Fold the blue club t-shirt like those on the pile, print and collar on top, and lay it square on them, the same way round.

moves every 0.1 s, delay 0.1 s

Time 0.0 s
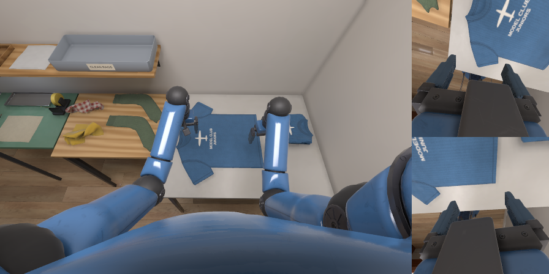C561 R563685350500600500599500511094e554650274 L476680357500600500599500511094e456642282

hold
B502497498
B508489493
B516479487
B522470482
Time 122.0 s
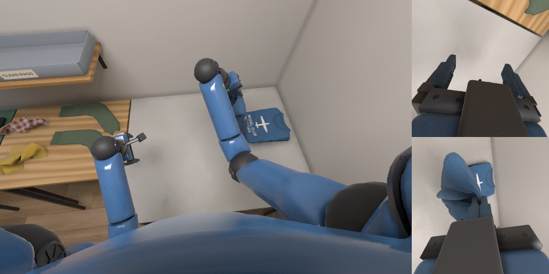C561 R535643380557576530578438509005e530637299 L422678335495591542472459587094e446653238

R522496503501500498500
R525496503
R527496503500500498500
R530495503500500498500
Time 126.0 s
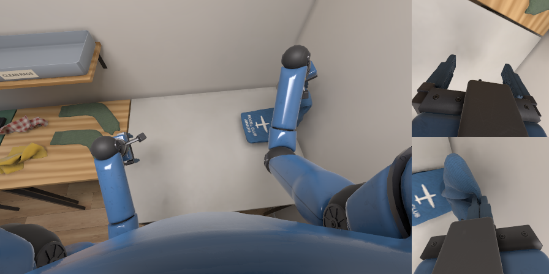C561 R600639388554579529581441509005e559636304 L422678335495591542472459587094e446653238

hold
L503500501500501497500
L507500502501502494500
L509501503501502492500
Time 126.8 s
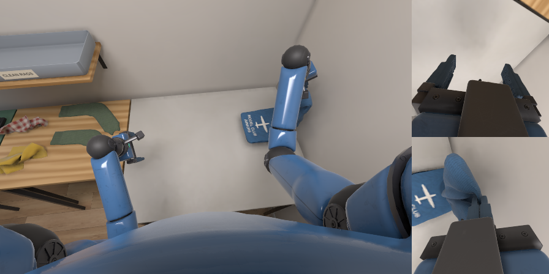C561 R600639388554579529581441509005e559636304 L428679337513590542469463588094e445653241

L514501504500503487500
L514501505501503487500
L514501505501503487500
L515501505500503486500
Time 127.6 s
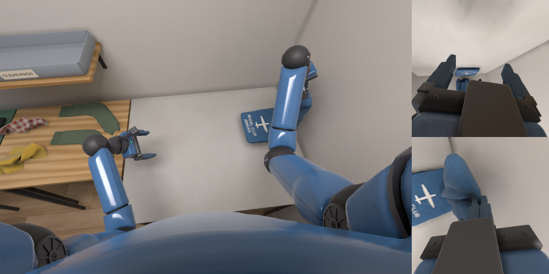C561 R600639388554579529581441509005e559636304 L441680341553575540465476591094e442652246

L516500506501504485500
L516500506500504485500
L515501505500504485500
L515502505501504485500
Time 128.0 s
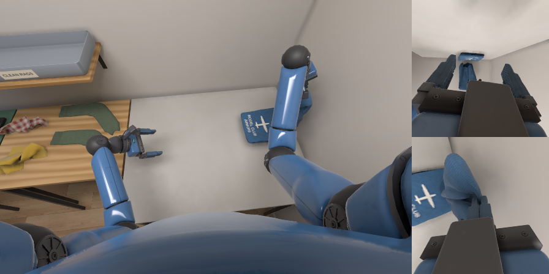C561 R600639388554579529581441509005e559636304 L448680344571561537466484593094e441652250

L515501505501503485500
L516501505500503486500
L515501505500504487500
L514500505500503487500
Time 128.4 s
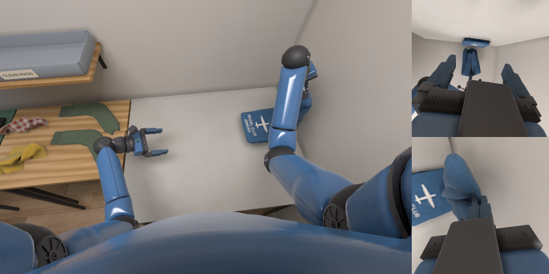C561 R600639388554579529581441509005e559636304 L455681347584543533468490594094e439651254

L513501504501503487500
L513501504501503488500
L512501504500503489500
L511500504500502490500
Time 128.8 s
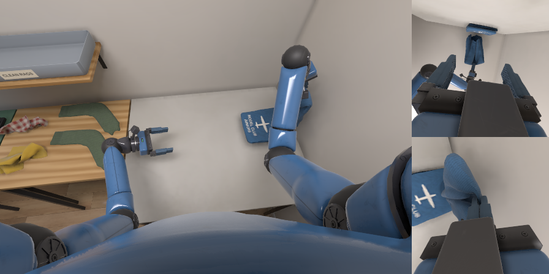C561 R600639388554579529581441509005e559636304 L461681349592526529471496596094e437650259

L510500503500502491500
L509500502500502492500
L507500502500501493500
L504500501501501496500
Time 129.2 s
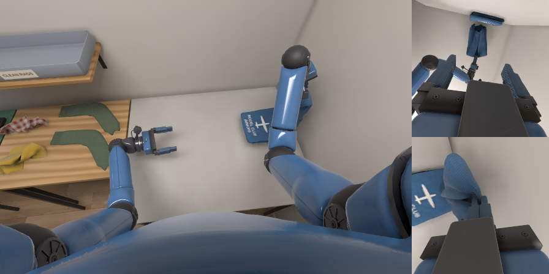C561 R600639388554579529581441509005e559636304 L465682350596513526474500597094e436649263

hold
L500500500500500500500
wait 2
R503501501
R507504502
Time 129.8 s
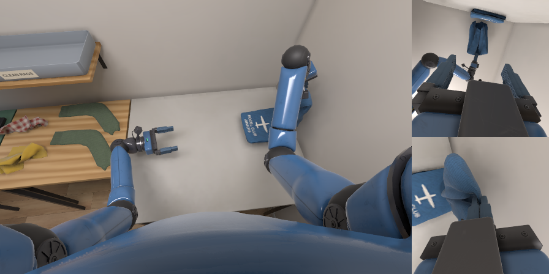C561 R600639388554579529581441509005e559636304 L466682350596510526474500597094e436649265

R511506503
R514508503
R517509504
R517510505
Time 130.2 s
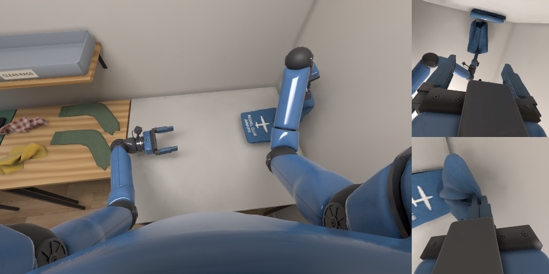C561 R604642389554579529581441509005e561636304 L466682350596510526474500597094e436649265

R511512504
R504513502
R500512500
R498508499
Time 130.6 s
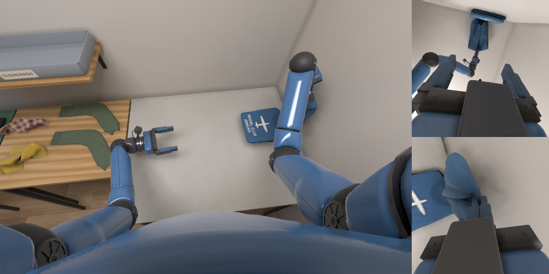C561 R609648391554579529581442509005e563636303 L466682350596511526474500597094e436649265

R489505498500500499500
R478504497501500498500
R470503495501500497500
R466504494500500497500
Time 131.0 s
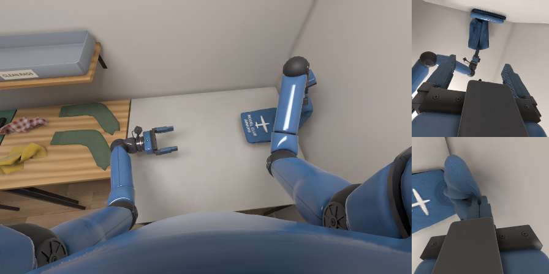C561 R604651390555578530580440509005e560638301 L466682350596511526474500597094e436649265

R464506495500500497500
R464509495500500496500
R465512495501500496500
R466516495501500496500
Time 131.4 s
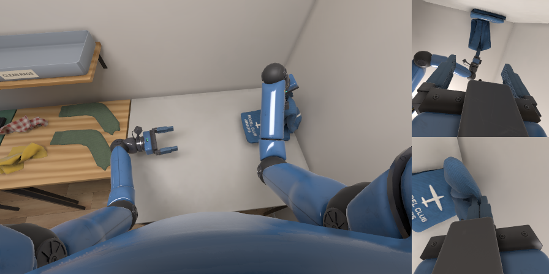C561 R589654388559575530576436509005e553641297 L466682350596510526474500597094e436649265

R467517496500500495500
R469518495500500496500
R472520496500500497500
R475520496500500497500
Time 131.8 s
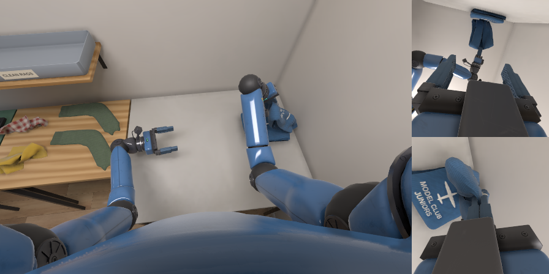C561 R574661386564571530572431508005e547643292 L466682350596510526474500597094e436649265

R480518496
R485515497501500499500
R492508499501500499500
hold
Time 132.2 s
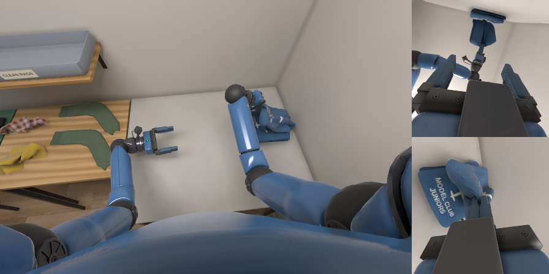C561 R565669384566568531570429508005e544644290 L466682350596510526474500597094e436649265

hold
hold
hold
hold
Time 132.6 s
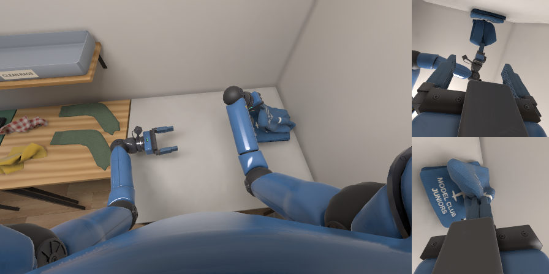C561 R564670384567568531569428508005e543644290 L466682350596510526474500597094e436649265

hold
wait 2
R494506499500500499500
R488513498500500498500
R485519497500500497500
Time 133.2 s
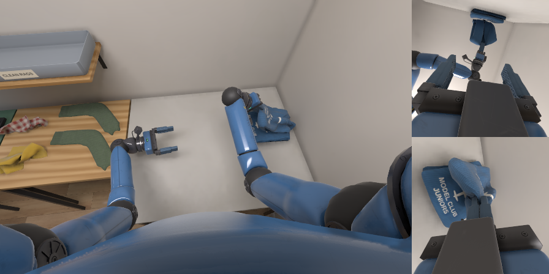C561 R563672384567567531569428508005e543644290 L466682350596510526474500597094e436649265

R484522497
R484524498500499498500
R486524498500500498500
R488525497501500498500
